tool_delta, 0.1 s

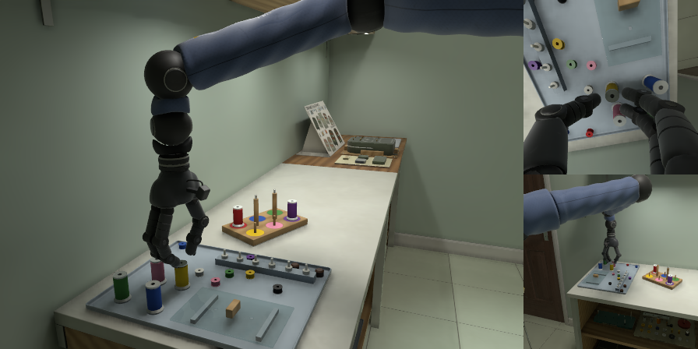R -173 364 745, 0 100 0, -62 0 -79, 33, tips 0 -28 177, 15 27 178, -15 27 178. Base. Camera 450, 0 26 97, 100 1 0

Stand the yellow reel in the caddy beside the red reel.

R500500521500500500500t500501500i500500500m500499500
